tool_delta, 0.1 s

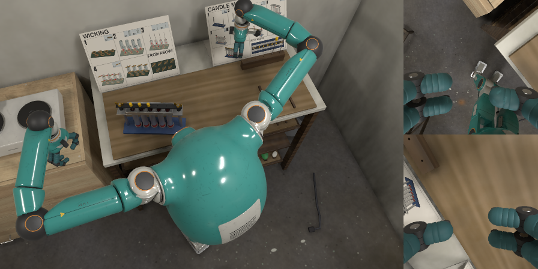R 144 1100 1017, -1 100 0, -12 0 -99, 31, tips 0 -25 130, 12 23 131, -12 23 131. L -507 1069 497, 0 100 1, 46 0 89, 32, tips 0 25 129, 12 -24 131, -12 -24 131. Base. Camera 2193, -2 88 47, 100 2 0

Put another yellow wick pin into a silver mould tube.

R551458499501501498499t500500500i500500500m500501500 L500500500t500501500i500500500m500499500 B500500500
